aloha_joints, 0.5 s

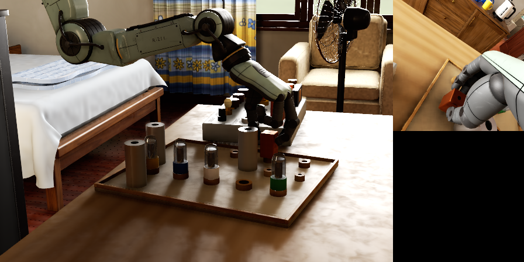R joints 7 17 87 -2 -68 3, 695 -62 71, -1 0 -100, 98 -17 -1, 33, tips 19 30 149, 31 81 150, 8 82 150, -13 48 80. Torso joints 737. Camera 911 -1252 433, -29 91 -28, 95 30 -2
[0.121, 0.297, 1.521, -0.036, -1.180, 0.056, 0.28, 0.019, 0.030, 0.149, 0.031, 0.081, 0.150, 0.008, 0.082, 0.150, -0.013, 0.048, 0.080, 0.737]

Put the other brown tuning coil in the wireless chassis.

[0.120, 0.295, 1.517, -0.037, -1.172, 0.057, 0.11, 0.021, 0.055, 0.142, 0.029, 0.065, 0.147, 0.008, 0.069, 0.146, -0.013, 0.048, 0.077, 0.737]
